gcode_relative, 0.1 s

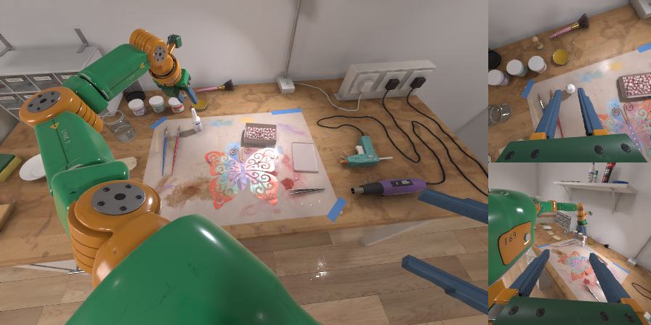R 284 -77 323, -6 97 -23, 99 8 7, 80. L 390 505 155, 38 25 -89, 53 -85 -1, 32. Camera 108 46 546, 44 35 -83, 63 -78 0

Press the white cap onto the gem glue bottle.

T2 G91 G1 X-2.9 Y-2.2 Z7.4 A-0.3 B0.3 C0.0 S32.2
